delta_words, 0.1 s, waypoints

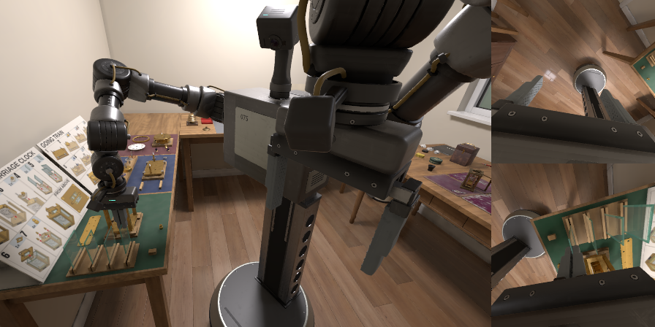R -357 506 544, 0 100 0, -98 0 -18, 2. L 85 169 193, 0 100 0, -67 0 74, 110. Base. Camera 647, 2 46 89, 100 -5 0

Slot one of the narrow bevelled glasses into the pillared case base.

R left 30 up 110 away 40 cw 40 open 1 L left 1 B500500500
